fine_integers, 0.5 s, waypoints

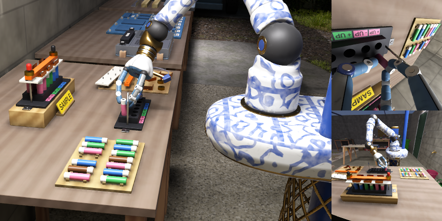R 472 -106 72, 27 63 -73, 33 66 68, 22, tips 0 -28 147, 13 4 150, -14 5 150. Base. Camera 269 1100 557, 6 -92 -39, -99 -9 5
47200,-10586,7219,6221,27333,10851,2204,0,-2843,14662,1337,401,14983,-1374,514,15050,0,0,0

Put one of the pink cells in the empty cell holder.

47165,-10925,6699,6611,29441,6001,671,0,-2883,14645,22,272,14463,77,251,14470,6,-13,-3
